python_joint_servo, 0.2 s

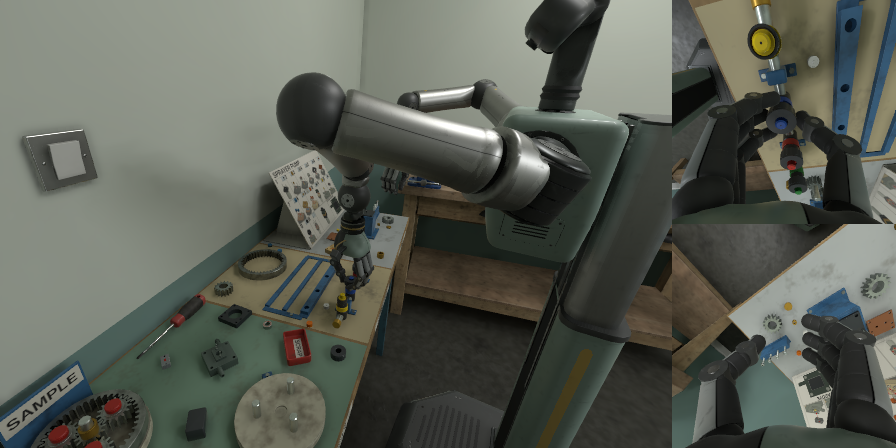R joints 126 60 -125 113 -81 14 67, 471 -363 174, 0 -1 -100, 33 94 -1, 43, tips 0 -31 145, 23 28 146, 0 29 147, -23 29 146. L joints 111 33 -123 126 -63 2 -7, 409 155 73, -1 0 -100, 100 -9 -1, 28, tips 0 21 144, 23 -13 145, 0 -25 147, -23 -13 145. Torso joints 724. Base. Camera 120 790 553, 43 -80 -42, -88 -48 3
right.servo_j([2.204, 1.054, -2.182, 1.970, -1.420, 0.245, 1.177])
right.gripper.move(0.043)
right.move_thumb(0.000, -0.031, 0.145)
right.move_index(0.023, 0.028, 0.146)
right.move_middle(0.000, 0.029, 0.147)
right.move_ring(-0.023, 0.029, 0.146)
left.servo_j([1.934, 0.581, -2.144, 2.202, -1.103, 0.041, -0.117])
left.gripper.move(0.028)
left.move_thumb(0.000, 0.021, 0.144)
left.move_index(0.023, -0.013, 0.145)
left.move_middle(0.000, -0.025, 0.147)
left.move_ring(-0.023, -0.013, 0.145)
torso.move(0.724)
base.move(0.000, 0.000, 0.000)

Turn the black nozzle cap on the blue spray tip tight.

right.servo_j([2.207, 1.055, -2.181, 1.970, -1.423, 0.247, 1.177])
right.move_index(0.023, 0.029, 0.146)
right.move_middle(0.000, 0.029, 0.146)
left.servo_j([1.972, 0.551, -2.189, 2.210, -1.060, 0.051, -0.549])
left.gripper.move(0.014)
left.move_thumb(0.000, 0.014, 0.142)
left.move_index(0.023, -0.014, 0.145)
left.move_middle(0.000, -0.016, 0.145)
left.move_ring(-0.023, -0.014, 0.145)
torso.move(0.723)
